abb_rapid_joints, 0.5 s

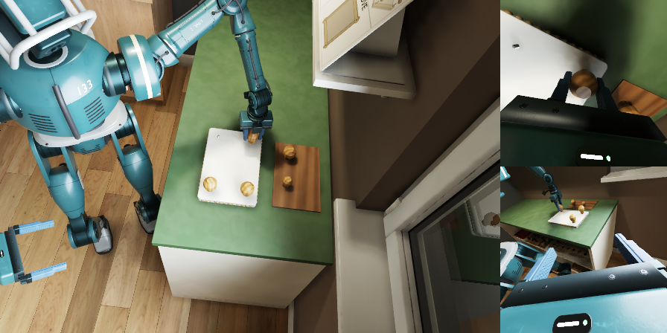R joints 29 34 -12 105 -71 86 -54, 425 -119 237, -7 95 -31, 100 8 2, 110. L joints 31 119 -80 116 99 -41 -22, 178 546 51, 0 0 -100, 28 96 0, 44. Torso joints 372. Base. Camera 862 98 1165, -43 30 -85, 41 91 11
T_ROB_R: MoveAbsJ [29.1,33.8,-11.9,105.0,-71.4,86.1,-54.2], vmax, fine, tool0;
T_ROB_R: g_MoveTo 110.0;
T_ROB_L: MoveAbsJ [31.4,119.5,-79.7,115.6,99.1,-40.7,-21.8], vmax, fine, tool0;
T_ROB_L: g_MoveTo 43.7;
Set_torso [371.7];
Set_base [0.0,0.0,0.0];

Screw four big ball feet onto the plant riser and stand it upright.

T_ROB_L: MoveAbsJ [35.3,119.0,-82.2,115.3,98.3,-42.3,-80.6], vmax, fine, tool0;
T_ROB_L: g_MoveTo 61.7;
Set_base [0.1,-0.1,0.0];
